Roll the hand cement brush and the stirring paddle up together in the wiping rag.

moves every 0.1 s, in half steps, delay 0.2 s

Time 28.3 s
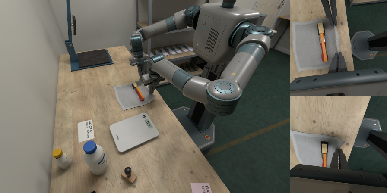C543 R492647454521595479591489540004e484603550 L506647423499596529591489539004e562577340

R434486470518500459500e476460406 L434486472518500457500
R442506473518502459500e481460405 L442504475518500457500
R449520479517502460500e485460404 L451518479518500459500
R462526485517502464500e492468409 L462526483515500464500
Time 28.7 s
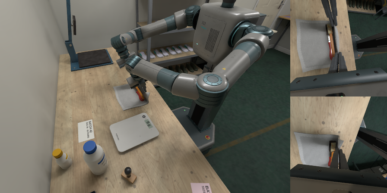C543 R481644449545589490585461537003e480597535 L494644418524589540585461536004e552577349

R472524489513500472517e497472418 L474526489511500472516
R485516493507500483500e498482443 L487518494507498483500
hold
hold
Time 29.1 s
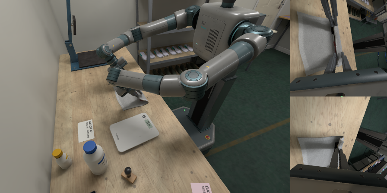C543 R475648447561579496575443533020e479592522 L488648416540579547576443532020e544582361

R500496500 L502496500
R485488493499500508500 L485488493497500508500
R466480486495500515504 L466482484493500515504
R445480476489500528500 L445480476487500526500
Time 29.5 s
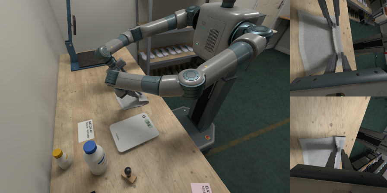C543 R474648446561579496576443533020e479591521 L488648416539579547576443533020e543582362

R434486470483500538509 L432486469483500538505
R426494468480500545500 L426496468480500545500
R426502468479500549513 L427502466479500549505
R428506469479500551500 L428506469479500551500
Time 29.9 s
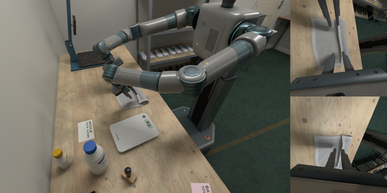C543 R463646442545589489585461537022e478586522 L477646411523589540585461537029e543577360

R432508469479500549500 L432508469479500549500
R442506473480500541500 L442506475482500541500
R455502480484500532500 L455502480488500532500
R474500487 L474500489492500519500
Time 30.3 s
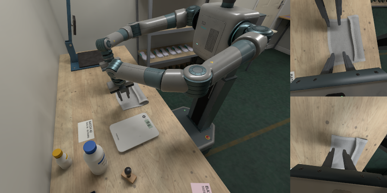C543 R451647437519596479591491540033e477585528 L465647406498596528591491539034e546574356

R489498496496502509503 L489500494496500509503
hold
hold
hold
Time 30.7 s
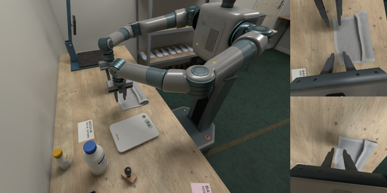C543 R448648435511596475592500539036e477586529 L461648404490596525592500539037e547574354

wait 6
R504514501 L504514499
R504530501 L504530499
R504542501 L504542499
R504544501 L502544500
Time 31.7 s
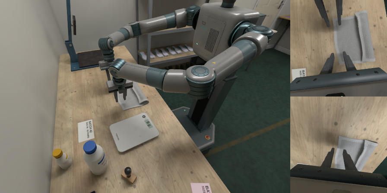C543 R448649435511596475592500539036e477587530 L461649404490596525592500539037e547576354

R504540501 L502540500
R504534503 L502534502
R502522500 L502518500
L504508501
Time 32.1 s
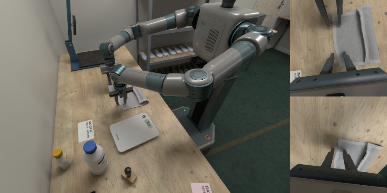C543 R448656435511596475592500539036e478590529 L461657404490596525592499539037e547580356

hold
hold
hold
R502504500500500500463 L502506500500500500463
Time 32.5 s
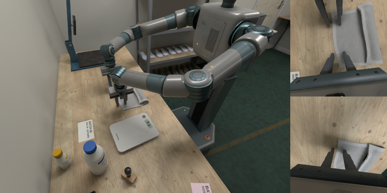C543 R448658435511596475592500539036e478591529 L461658404489596526592500539037e547580356

hold
hold
hold
hold
